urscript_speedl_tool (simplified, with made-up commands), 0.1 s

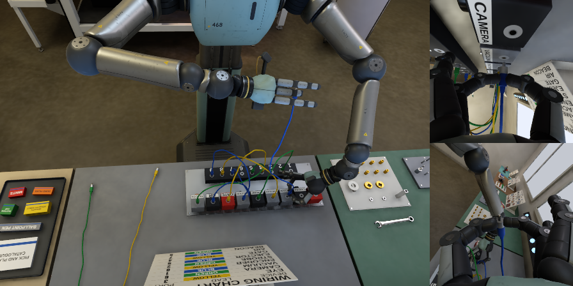R 265 526 541, 98 17 9, 18 -63 -75, 6, tips 0 -14 128, 23 78 145, 0 9 130, -23 79 145. L 346 962 423, -70 71 -10, 14 0 -99, 6, tips 0 15 130, 23 -78 146, 0 -9 131, -23 -88 140. Base. Camera 1049, 4 83 56, 100 -5 0

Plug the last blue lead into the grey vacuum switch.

right: speedl(in_tool([0.000, 0.000, 0.000, 0.00, 0.00, 0.00]), a=5)
right: rq_move(255)
right: set_thumb([0.000, 0.000, 0.000])
right: set_index([0.000, 0.000, 0.000])
right: set_middle([0.000, 0.000, 0.000])
right: set_ring([0.000, 0.000, 0.000])
left: speedl(in_tool([0.018, 0.001, 0.019, 0.00, 0.00, 0.00]), a=5)
left: rq_move(255)
left: set_thumb([0.000, 0.000, 0.000])
left: set_index([0.000, 0.000, 0.000])
left: set_middle([0.000, 0.000, 0.000])
left: set_ring([0.000, 0.000, 0.000])
set_base([0.000, 0.000, 0.00])
